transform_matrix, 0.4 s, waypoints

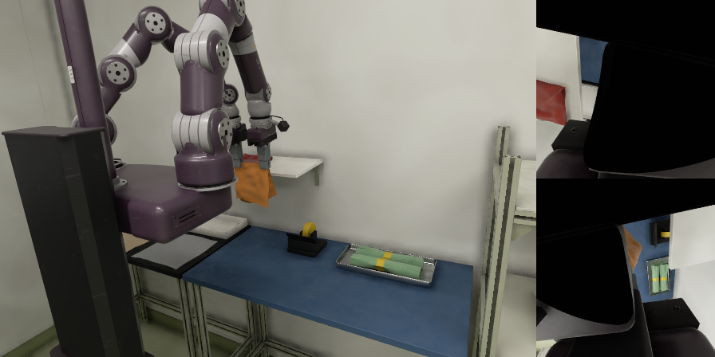R 413 -118 1222, 11 4 -99, 99 0 11, 2. L 410 -15 1220, 11 -3 -99, -99 -1 -11, 5. Base. Camera -502 -695 1480, 82 51 -27, 51 -86 -6
right matrix: -0.001 0.994 0.105 0.413 0.999 -0.003 0.035 -0.118 0.035 0.105 -0.994 1.222; gripper: 0.002
left matrix: 0.007 -0.994 0.108 0.410 -1.000 -0.010 -0.025 -0.015 0.026 -0.107 -0.994 1.220; gripper: 0.005
base: 0.000 0.000 0.000

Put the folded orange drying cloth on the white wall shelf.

right matrix: -0.006 0.898 0.440 0.567 1.000 -0.006 0.026 -0.124 0.026 0.440 -0.897 1.207; gripper: 0.000
left matrix: -0.004 -0.901 0.433 0.566 -1.000 -0.008 -0.027 -0.023 0.028 -0.433 -0.901 1.206; gripper: 0.007
